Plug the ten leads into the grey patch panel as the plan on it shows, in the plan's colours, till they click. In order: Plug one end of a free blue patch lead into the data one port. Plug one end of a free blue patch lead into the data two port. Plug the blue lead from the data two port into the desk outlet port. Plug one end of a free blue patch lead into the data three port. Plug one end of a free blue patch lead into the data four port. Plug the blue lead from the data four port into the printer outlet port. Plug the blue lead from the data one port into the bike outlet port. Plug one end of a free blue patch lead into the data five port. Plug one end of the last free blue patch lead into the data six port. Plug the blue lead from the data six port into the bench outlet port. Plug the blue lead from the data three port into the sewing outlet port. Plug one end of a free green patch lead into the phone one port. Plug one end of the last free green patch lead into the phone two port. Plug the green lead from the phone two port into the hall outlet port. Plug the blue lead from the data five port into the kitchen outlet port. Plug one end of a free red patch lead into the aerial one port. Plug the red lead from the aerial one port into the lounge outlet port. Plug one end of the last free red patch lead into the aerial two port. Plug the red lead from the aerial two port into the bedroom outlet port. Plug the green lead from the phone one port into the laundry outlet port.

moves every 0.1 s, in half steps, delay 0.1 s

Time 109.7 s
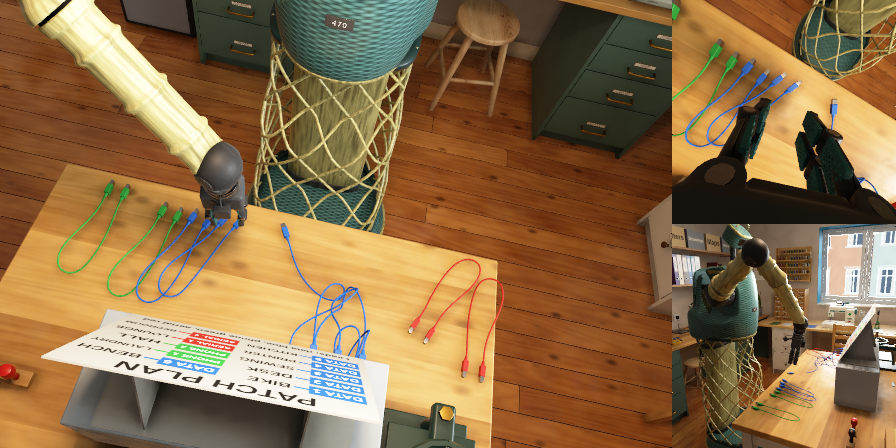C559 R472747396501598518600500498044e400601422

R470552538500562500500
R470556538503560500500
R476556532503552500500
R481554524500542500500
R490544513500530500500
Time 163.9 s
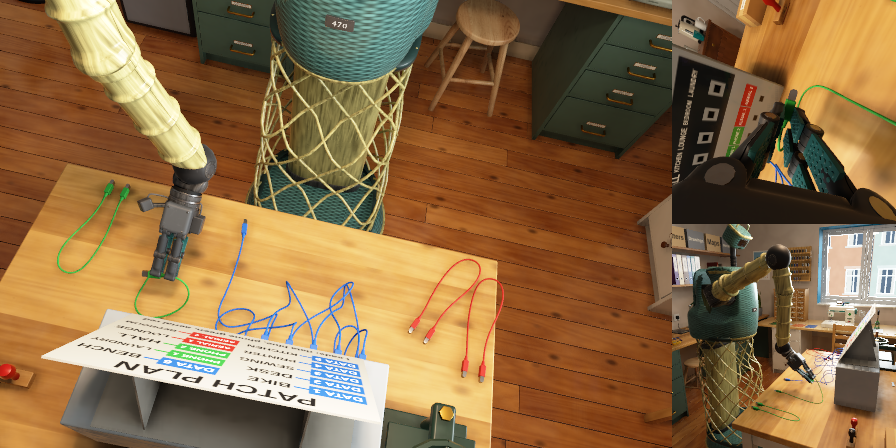C559 R444757364481562423500578563011e426605404

R534502466472440491500e442546512
R538504468472440488500
R540508472473440487500
R541514476476440484500e462562504
R544518482478438480500e476568496
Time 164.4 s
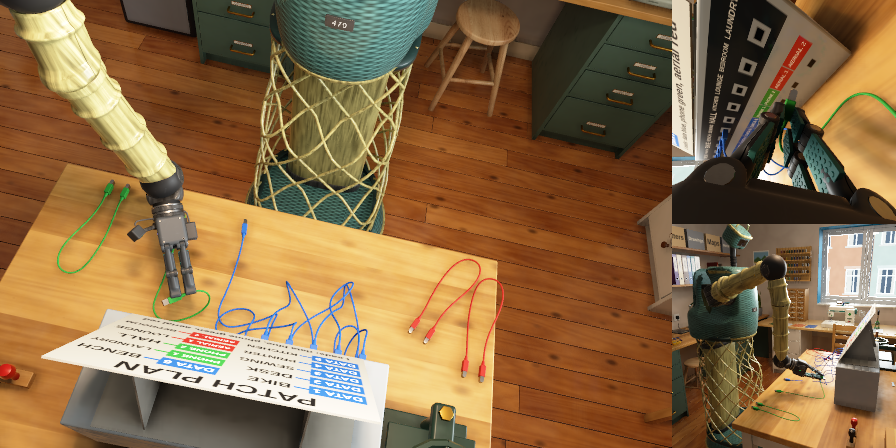C559 R454758354530539413479592534011e413617407

R548524486480438477500e494572486
R547528490483440477500e511582477
R544532488485442476500
R541532479487444476500
R531530472492450477500
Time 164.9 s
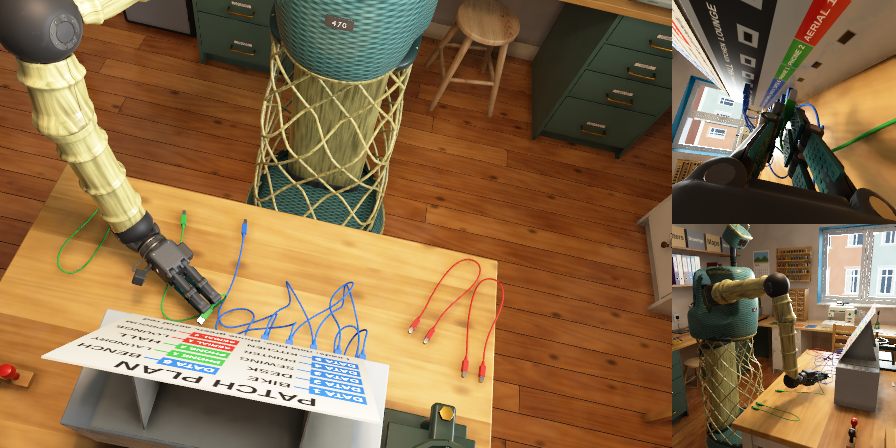C559 R467764350578514440487599507011e413637402

R520522463496460482500
R509514463497476489500
R504508470499492496500
R502504482
hold
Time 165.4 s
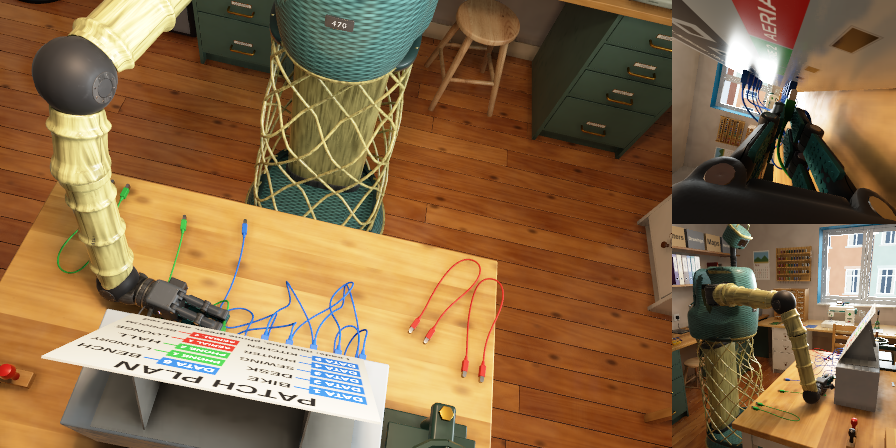C559 R472769341594500466500600500011e421655397

hold
hold
R500502494
R499502490
R499502487
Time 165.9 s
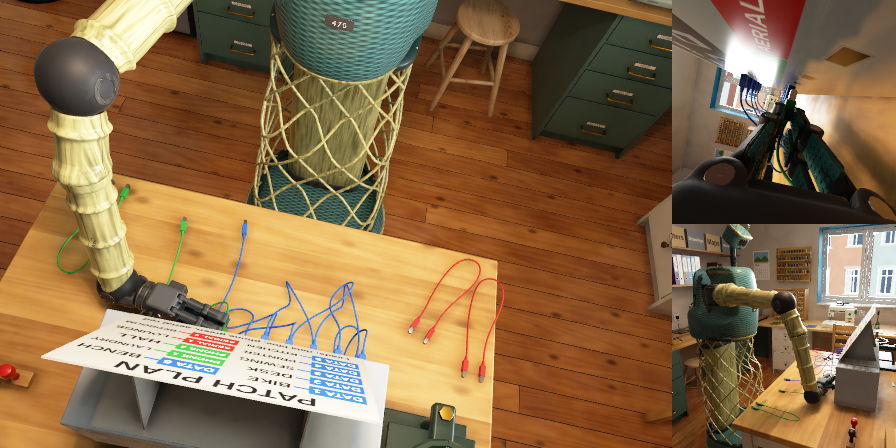C559 R472770340594500465500600500011e422655397

R499500487
R499500487
R499500490
R499500493500500500500
hold
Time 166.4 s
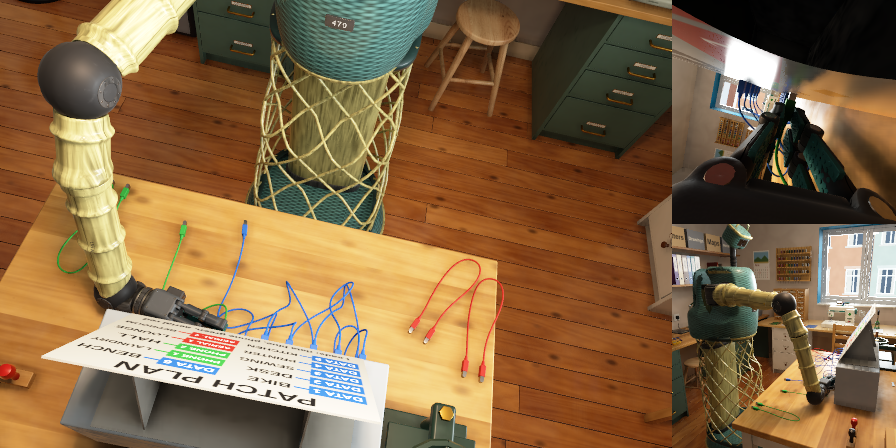C559 R471770337594500466500600500011e423657397

hold
R500500492
R499500484
R497500480
R499500479
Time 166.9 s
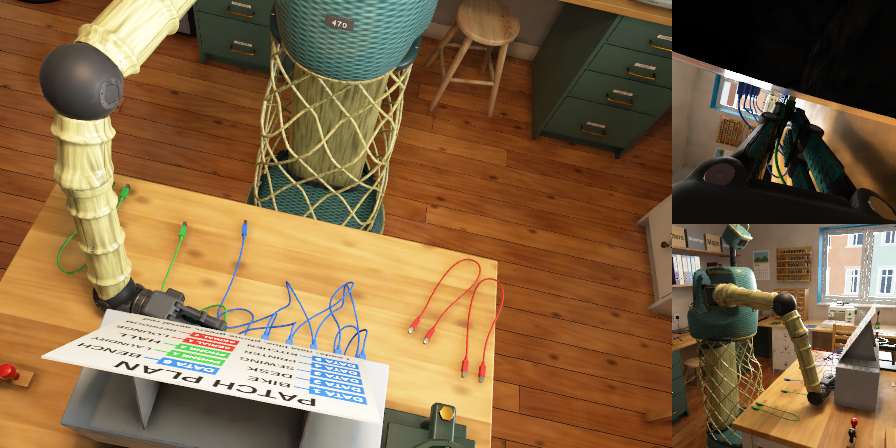C559 R471770336594500466500600500011e423657397

hold
hold
R501500493
R501498499
R501498501
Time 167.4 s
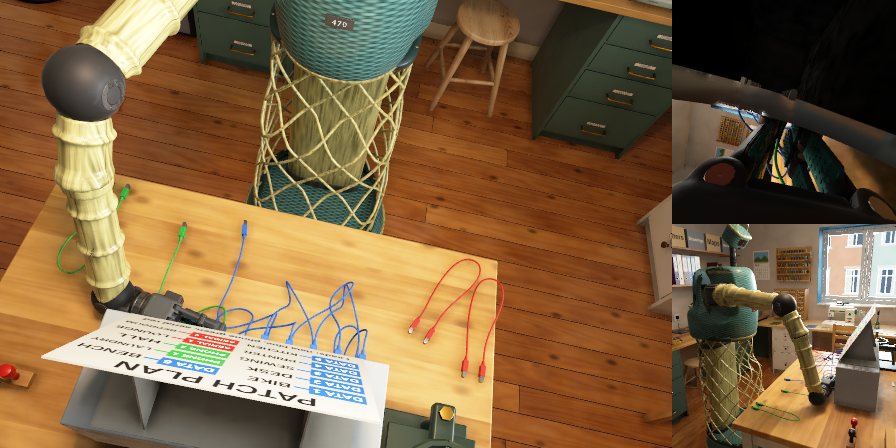C559 R471770335594500467500600500011e423657396

hold
hold
hold
hold
hold
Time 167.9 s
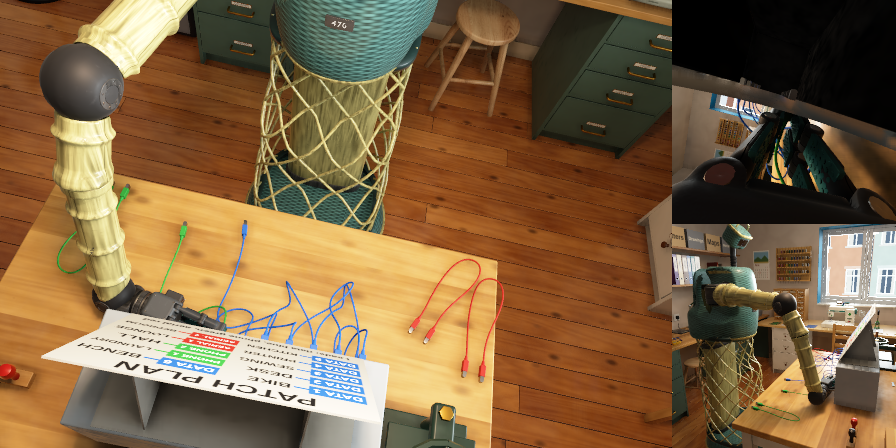C559 R471770335594500466500600500011e423657396

hold
R503498500500500500519
hold
hold
hold
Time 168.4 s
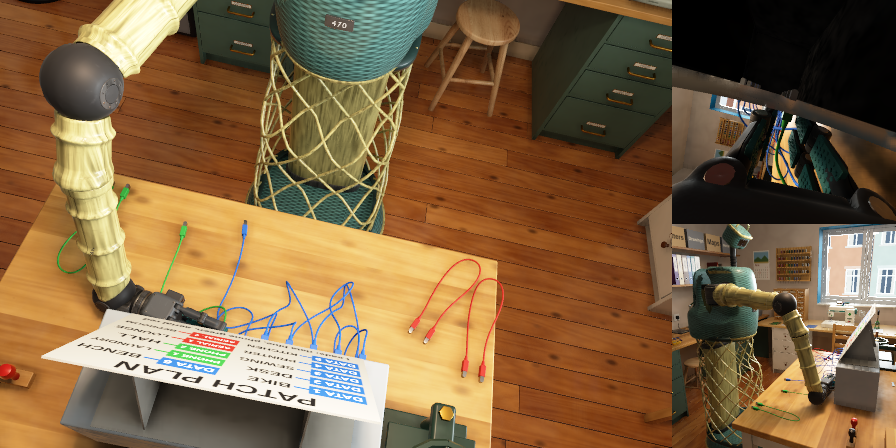C559 R471770335594500466500600500030e423657396

R493500504
R482500510
R466498520501510504500
R452494528503524511500e453454521
R450480529503536517500
